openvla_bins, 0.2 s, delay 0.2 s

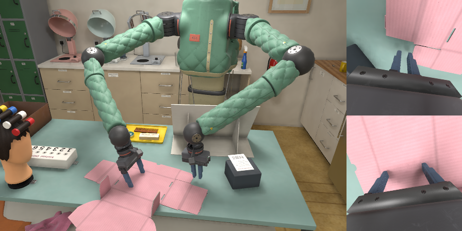R -162 273 1103, 29 90 32, -39 42 -82, 90. L 105 258 1085, 11 90 42, -89 -10 44, 17. Base. Camera 1638, 0 -89 -45

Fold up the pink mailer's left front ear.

128 128 128 128 128 128 208 128 132 129 128 128 128 39 128 128 128
